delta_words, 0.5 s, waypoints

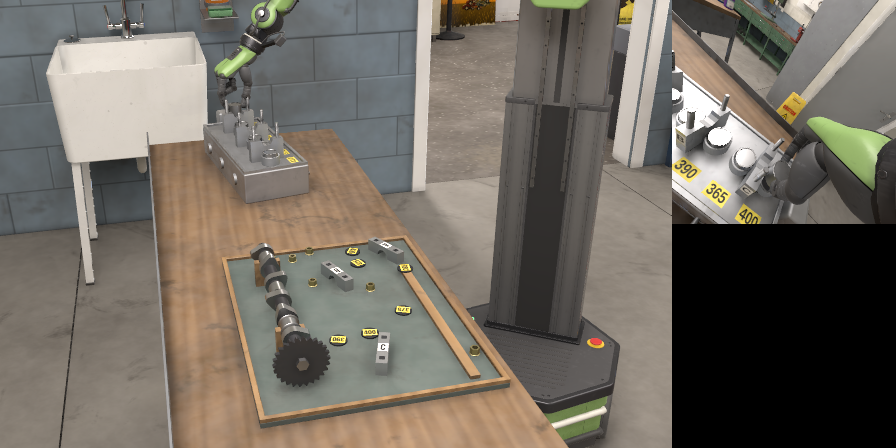R -258 571 1902, 0 100 1, -89 0 -46, 15, tips 16 26 124, 15 68 125, 7 45 63, -10 43 56. Base. Camera 1562, -1 43 90, 100 1 0

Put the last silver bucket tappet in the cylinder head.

R left 2 down 7 tipaway 0 close 15t502517495i502484496m500500500r500500500 B500500500
